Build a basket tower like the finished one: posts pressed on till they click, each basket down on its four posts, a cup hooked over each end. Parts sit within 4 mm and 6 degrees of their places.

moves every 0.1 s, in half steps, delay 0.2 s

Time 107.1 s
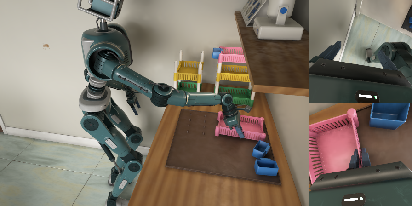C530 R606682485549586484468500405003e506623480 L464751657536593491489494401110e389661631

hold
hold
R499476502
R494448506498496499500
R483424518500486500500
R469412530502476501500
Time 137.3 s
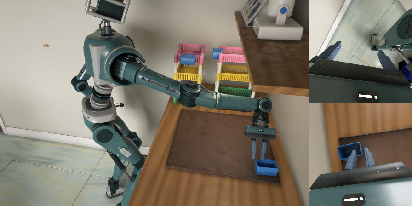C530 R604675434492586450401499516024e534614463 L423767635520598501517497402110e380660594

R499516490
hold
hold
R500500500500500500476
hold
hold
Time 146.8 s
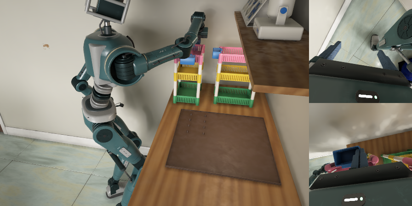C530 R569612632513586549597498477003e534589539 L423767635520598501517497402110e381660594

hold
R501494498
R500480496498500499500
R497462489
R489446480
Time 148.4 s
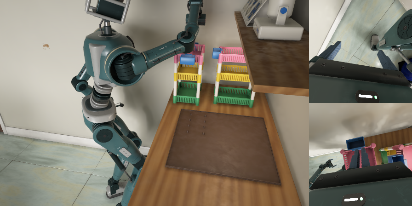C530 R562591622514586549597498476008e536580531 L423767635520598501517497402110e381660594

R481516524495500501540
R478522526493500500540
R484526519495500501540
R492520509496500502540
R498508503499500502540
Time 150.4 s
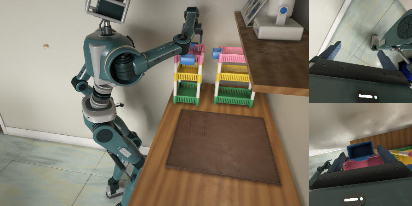C530 R559609633513589543597498476095e532585541 L423767635520598501517497402110e381660594

R500516507
R501504503
hold
R500498500500500500497
hold
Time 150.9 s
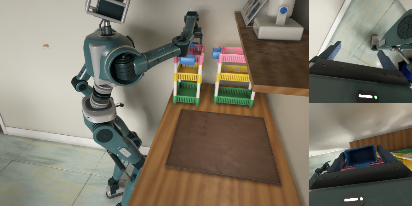C530 R560614636513589543597498476095e531588544 L423767635520598501517497402110e381660594

R500500500500500500497
hold
R500500500500500500497
hold
R500500500500500500497
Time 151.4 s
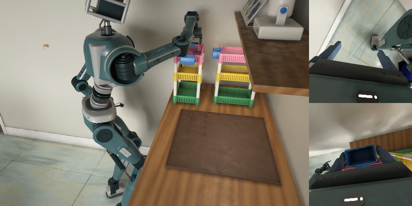C530 R560614636513589543597498476087e531588544 L423767635520598501517497402110e381660594

hold
R500500500500500500497
hold
R500500500500500500497
hold
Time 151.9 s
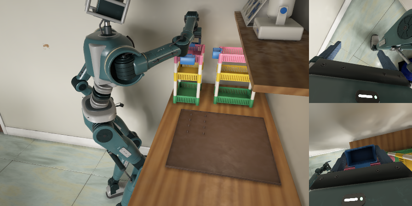C530 R560614636513589543597498476080e531588544 L423767635520598501517497402110e381660594

R500500500500500500497
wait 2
R500488500500500500497
R500474500
R500468500
R500470500
R500470500
R500472500
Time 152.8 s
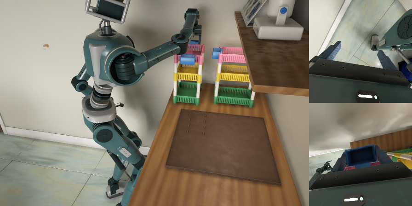C530 R560610636513589543597498476080e530585545 L423767635520598501517497402110e381660594

R500472500
R498472499
R496474495
R494478490503500499500
R485488478504500500500
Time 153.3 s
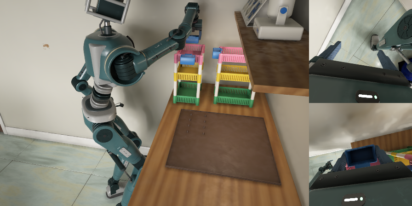C530 R560602636513589543597498476080e527580547 L423767635520598501517497402110e381660594

R475498467504500500500
R472502461504500500500
R470502460504500500500
R473504463504500500500
R476502470504500500500e519522467
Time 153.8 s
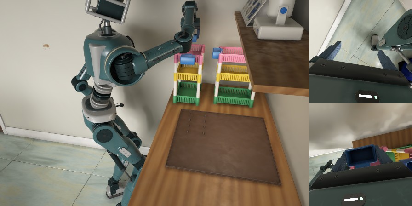C530 R555599629513587547597498476080e535582536 L423767635520598501517497402110e381660594

R487500483e510516483
R496500495e503504495
hold
hold
hold
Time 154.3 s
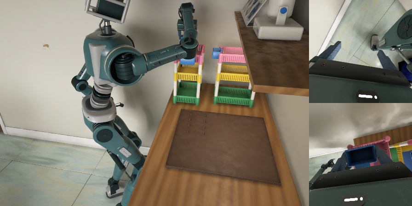C530 R550599623513586549597499476080e539586528 L423767635520598501517497402110e381659594

hold
hold
R512500519
R527500537
R533500547
R535500548
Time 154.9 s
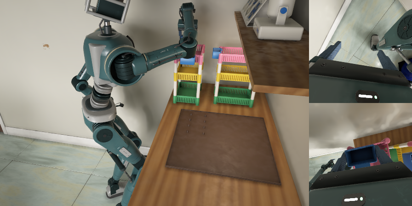C530 R553599627513586549597499476080e537585532 L423767635520598501517497402110e381659594

R534502545
R530506540
R517518522499500497500
R504528505
R500532493500500500500
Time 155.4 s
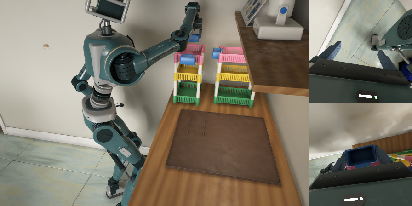C530 R560600637513586549597499476080e530582544 L423767635520598501517497402110e381659594

R499530490
R499530495
R498530499
R500530500
R500528500
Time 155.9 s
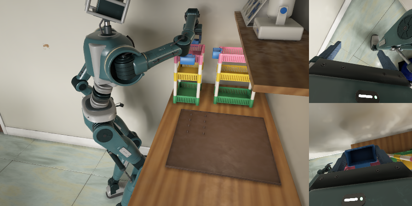C530 R560609636513586549597499476080e532587542 L423767635520598501517497402110e381659594

R500518500
hold
hold
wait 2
R500502500500500500516
hold
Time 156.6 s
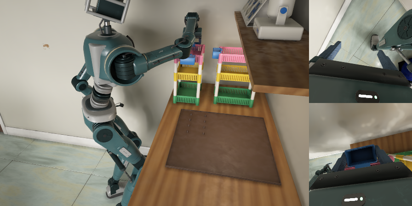C530 R560614636513586549597499476080e534590540 L423767635520598501517497402110e381659594

R500500500
hold
R499490495
R496474486
R493456475
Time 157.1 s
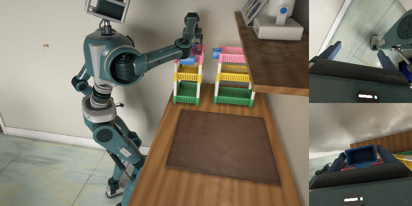C530 R560614636513586548597498476096e534590540 L423767635520598501517497402110e381659594

R488442465
R482436459
R475438460
R474448464
R481462473
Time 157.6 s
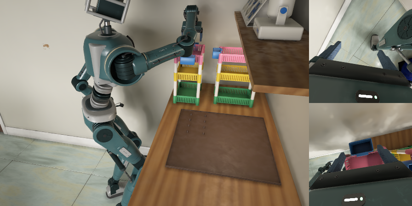C530 R558601628514586549597498476096e536585534 L423767635520598501517497402110e381659594

R488478484
R497492494
hold
hold
hold
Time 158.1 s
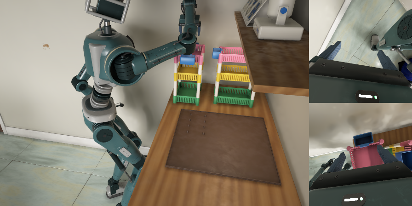C530 R553592622513586549597498476096e537581529 L423767635520598501517497402110e381659594

hold
hold
hold
hold
hold
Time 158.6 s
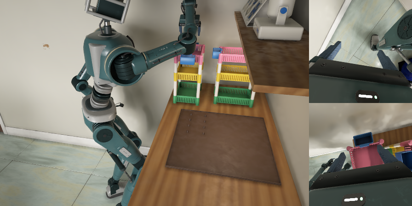C530 R553593622513586548597499476096e537581529 L423767635520598501517497402110e381659594

hold
hold
hold
hold
hold
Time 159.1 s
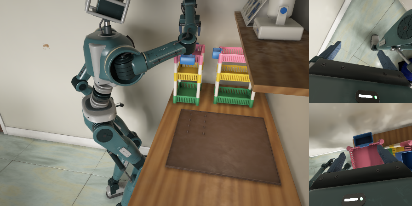C530 R553593622513586548597499476096e537581529 L423767635520598501517497402110e381659594

done
